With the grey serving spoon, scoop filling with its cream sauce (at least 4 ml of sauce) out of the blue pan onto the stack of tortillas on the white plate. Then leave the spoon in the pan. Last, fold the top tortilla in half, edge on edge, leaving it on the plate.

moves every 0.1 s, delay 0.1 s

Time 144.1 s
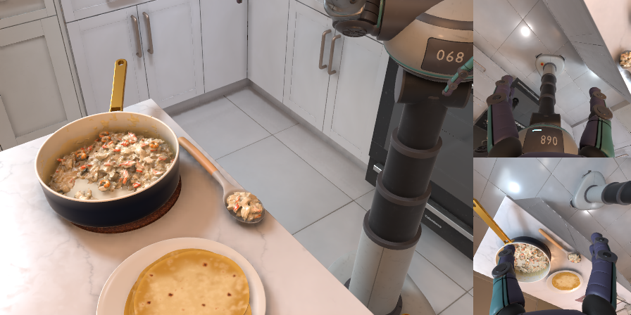C540 R488602500500600500598500482083t500450596i508549597m492549597e525564460 L588600406500600500402500517083t500550596i508451597m492451597e639568427

hold
R500501499500501499500t500504500i500496500m500496500
R499503497499503499500t500507500i500493500m500493500
R498506493499507497500t500510500i500490500m500490500
R498509490498511495500t500511500i500490500m500490500
R497511487497514494500t500509500i500489500m500489500
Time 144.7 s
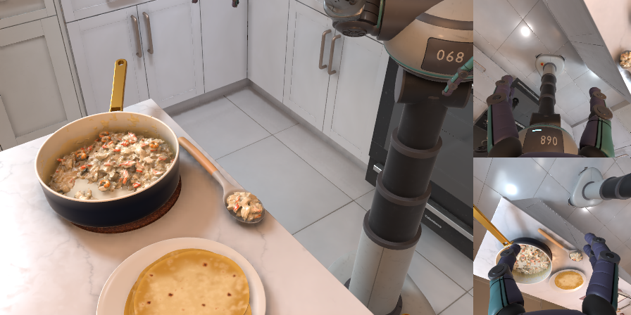C540 R488604498504600498597496475070t500459596i508540597m492540597e525565459 L588600406500600500402500517083t500550596i508451597m492451597e639568427

R496513485497515493500t500507500i500489500m500489500
R496513484497516493500t500505500i500489500m500489500
R497513484497517493500t500505500i500491500m500491500
R497514485497517493500t500506500i500496500m500496500
R496514485496516493500t500507500i500497500m500497500
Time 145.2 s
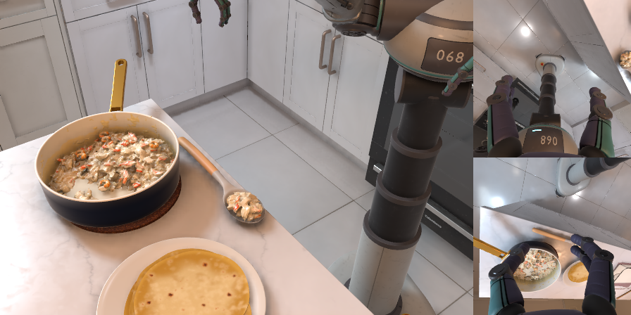C540 R486611490515598490583482448046t500468597i508526597m492526597e521571456 L588600406500600500402500517083t500550596i508451597m492451597e639568427

R496514484496516493500t500500499i500496499m500496499e497502502
R497514484497516493500t500510498i500487497m500487497e498498504
R497513485497516493500t500500499i500499500m500499500e498497505
R496513485497516493500t500503500e496501504
R496514484497516493500
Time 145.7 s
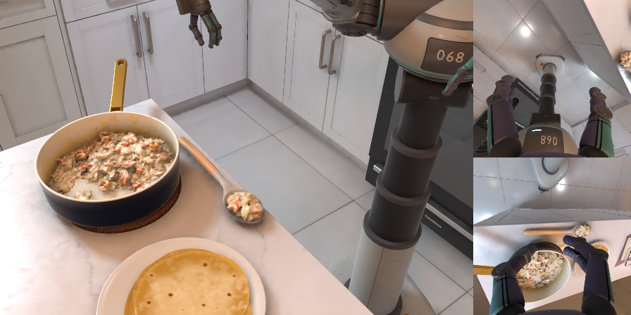C540 R484619481524595478561468427032t500476595i508519596m492519596e519572457 L588600406500600500402500517083t500550596i508451597m492451597e639568427

R497514484497517493500
R497513485497517493500
R497513485496516493500e496500505
R497514485497516493500e496499506
R497514486497515492500
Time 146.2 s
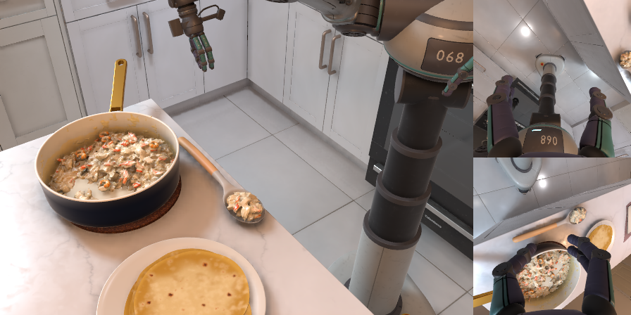C540 R482626472528589464530457415035t500476596i508523597m492523597e516575458 L588600406500600500402500517083t500550596i508451597m492451597e639568427

R498514489498514490500
R499514491499513488500
R500514492499511486500
R500515494499510485500e489507511
R500515494500510485500e489505513
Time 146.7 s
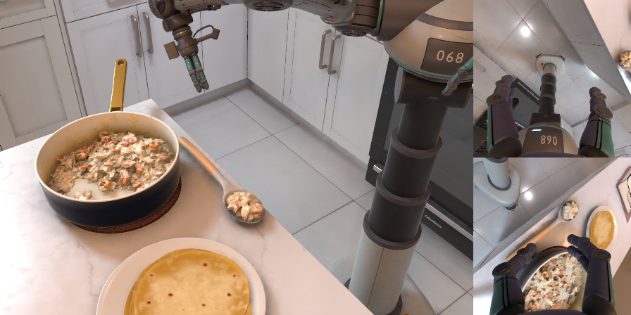C540 R482634466537581455499452413035t500476596i508523597m492523597e512579460 L588600406500600500402500517083t500550596i508451597m492451597e639568427

R501514494500510485500
R501515495500510485500
R501515495499510485500e490510514
R501514494499510485500e490509516
R501514494500510485500
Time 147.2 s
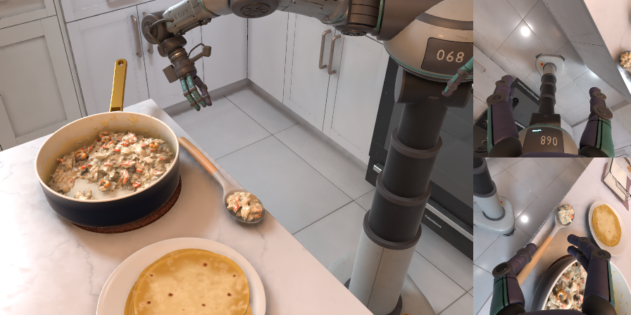C540 R482642462549568446468456416035t500476596i508523597m492523597e506584466 L588600406500600500402500517083t500550596i508451597m492451597e639568426

R501515494500510485500
R501515494499510485500
R501515494499510485500
R501515495500510485500
R501515495500510485500
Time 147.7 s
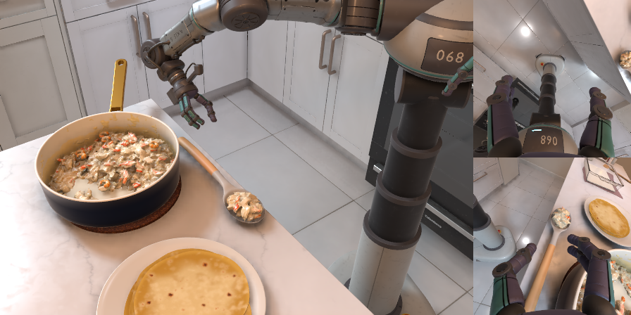C540 R483650459556552435442469425035t500476596i508523597m492523597e501593472 L588600406500600500402500517083t500550596i508451597m492451597e639568427

R502515494499510485500
R502515494499510485500
R501515494500509485500
R501514494500509486500
R501513495500509487500
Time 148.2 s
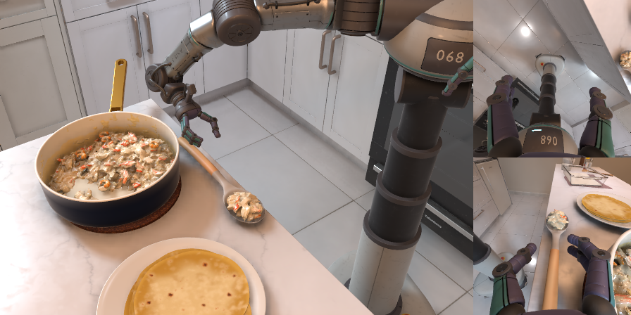C540 R483659455556536425423488437035t500476596i508523597m492523597e499603478 L588600406500600500402500517083t500550596i508451597m492451597e639568427

R501510496500507489500
R501507498500505493500
R501504499499503497500
R501501499500501499500
hold
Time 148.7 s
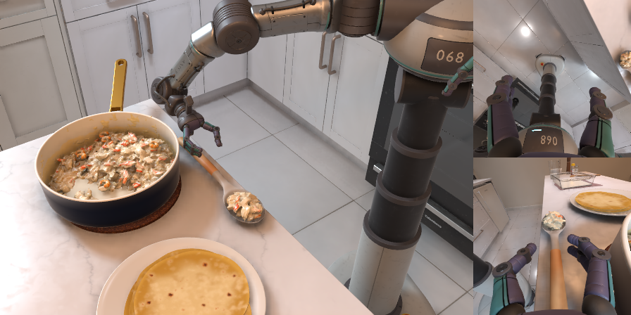C540 R484663454552527419416500446035t500476596i508523597m492523597e498610482 L588600406500600500402500517083t500550596i508451597m492451597e639568427

hold
R500500500i500499500m500499500
R500502500t500501500
R500504501t500508499i500494499m500494499
R500507500t500501500i500498500m500498500
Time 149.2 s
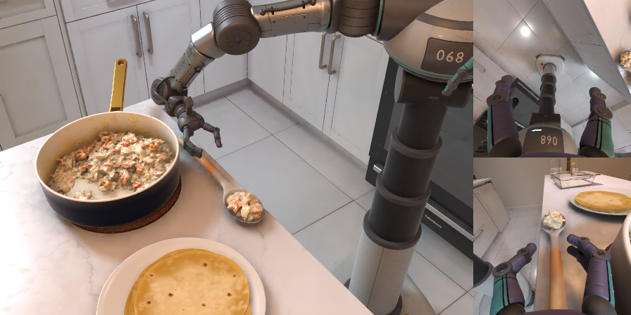C540 R484663453552528420416500445034t500477596i508522597m492522597e498610482 L588600406500600500402500517083t500550596i508451597m492451597e639568427

R500511500t500503499i500497499m500497499
R499514500t500499500i500501500m500501500
R499516500
R499515499t500499501
R500513500
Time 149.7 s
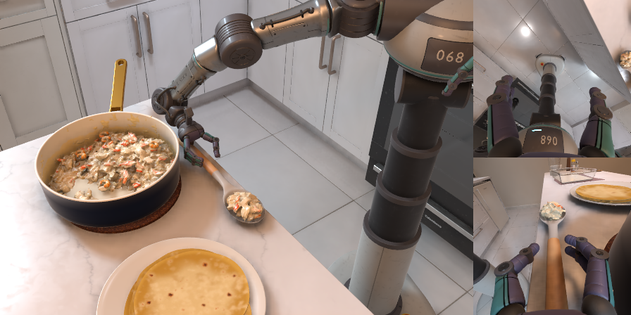C540 R483670453552528420416500445029t500479595i508520596m492520596e499618482 L588600406500600500402500517083t500550596i508451597m492451597e639568427

R501510500
R501506501
hold
R500500500
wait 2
Rt500502500i500499500m500499500
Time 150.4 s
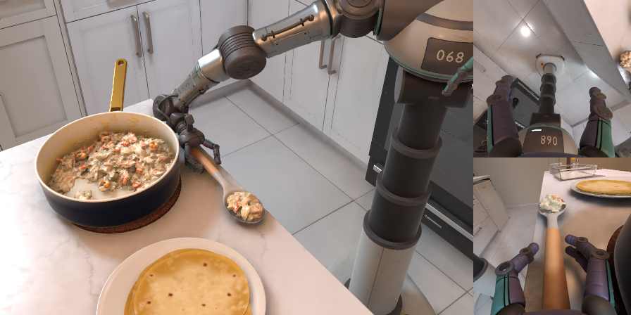C540 R483674453552528420416500445030t500479596i508520597m492520597e501624482 L588600406500600500402500517083t500550596i508451597m492451597e639568427

Rt500505500i500495500m500495500
Rt500505500
Rt500505500i500495500m500495500
Rt500505500i500495500m500495500
Rt500505500i500496500m500496500
Rt500505500i500496500m500495500
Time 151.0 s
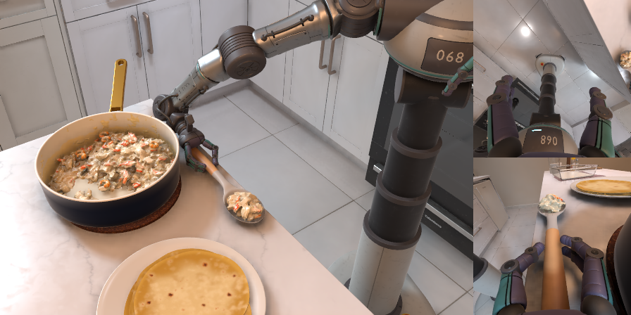C540 R483674453552528420416500445017t500486596i508514597m492514597e501624482 L588600406500600500402500517083t500550596i508451597m492451597e639568427

Rt500501500i500495500m500501500
Rm500500499
Rt500500499i500495500m500500499
Ri500497500
Rt500511496i500494498m500493498
Rt500517493i500491496m500489497
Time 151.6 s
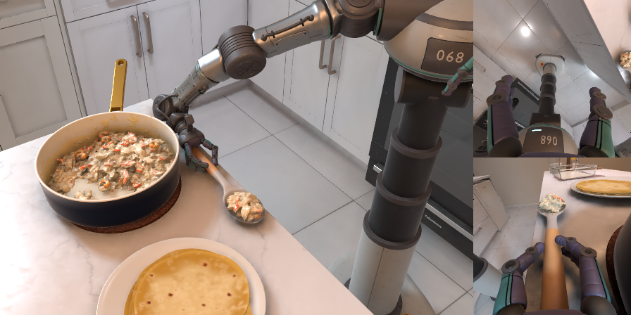C540 R483674453552528420416500445014t500486596i508509597m492514596e501624482 L588600406500600500402500517083t500550596i508451597m492451597e639568427

Rt500517492i500490495m500488496
Rt500518491i500487493m500486495
Rt500520489i500484491m500483493
Ri500483491
Rt500523486i500482490m500480491
Rt500525484i500480488m500479490
Rt500525482i500479487m500478488
R500499500t500525483
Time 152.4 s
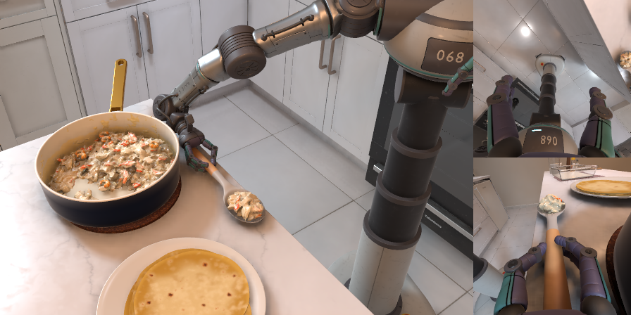C540 R483674453552528419416500446010t500490596i508508596m492513596e501624482 L588600406500600500402500517083t500550596i508451597m492451597e639568427

R500496500
R499491500t500522486i500481489m500479490
R500486500t500517491i500485493m500483493
R500480500i500487493m500482492
R501474500t500520489i500492496m500479490
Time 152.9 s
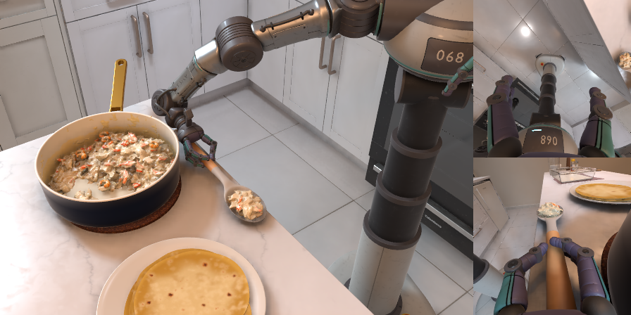C540 R483669453552528419416500446004t500491595i508499592m492515597e500619482 L588600406500600500402500517083t500550596i508451597m492451597e639568427

R501468500t500521486i500502501m500473486e495466497
R501463500t500522486i500493496
R499461500i500492494m500473485
R499462500i500492495m500472485e503469493
R500468500e503473499
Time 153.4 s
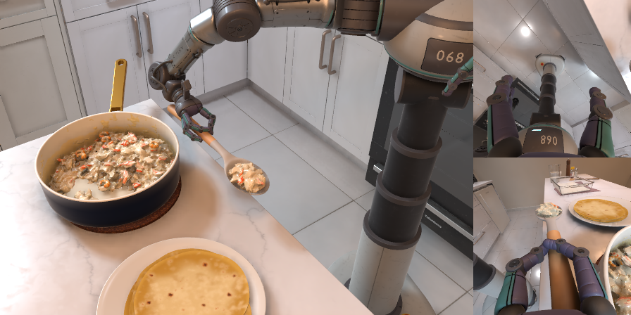C540 R483651453552528420416500445002t500493595i508496591m492516597e499601479 L588600406500600500402500517083t500550596i508451597m492451597e639568427

R500477501e502481503
R500487500
R500494500
hold
R500500500499500500500
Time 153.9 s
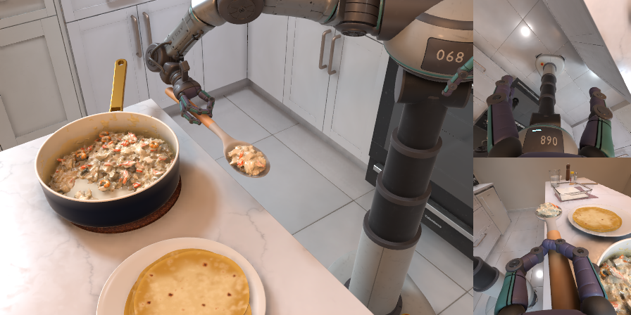C540 R483643453552528420416500445002t500493595i508495591m492516597e500592479 L588600406500600500402500517083t500550596i508451597m492451597e639568427

hold
Rt500521487m500471484
R501501500
R501506501499501500500
R501513501499502499500e497507513
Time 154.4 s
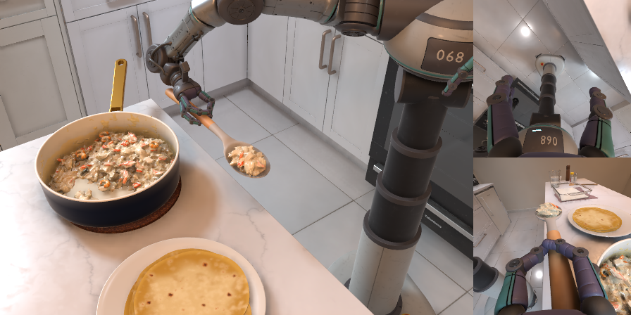C540 R483643453552527419416500446002t500492595i508495591m492516597e500592479 L588600406500600500402500517083t500550596i508451597m492451597e639568427

R501522500498503499500e495515518
R502531500497503499500e494526520
R503537500496503499500e496533526 Le501500500
R504537500496503499500e501539539
R501531502497504499500e508542551
